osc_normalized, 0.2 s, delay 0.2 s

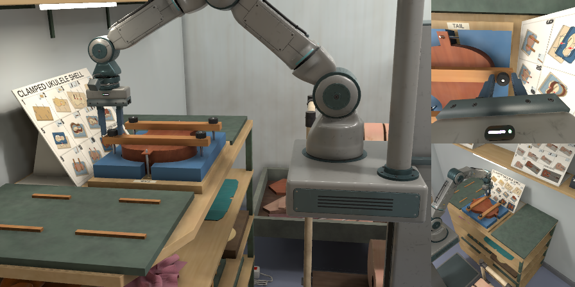R 665 25 1009, 0 0 -100, 99 11 0, 37. Base. Camera 104 1244 1346, 20 -94 -28, -98 -20 -4

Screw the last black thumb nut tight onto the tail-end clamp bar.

[0.000, -0.002, 0.001, 0.003, -0.004, 0.632, 0.33, 0.000, 0.000, 0.000]
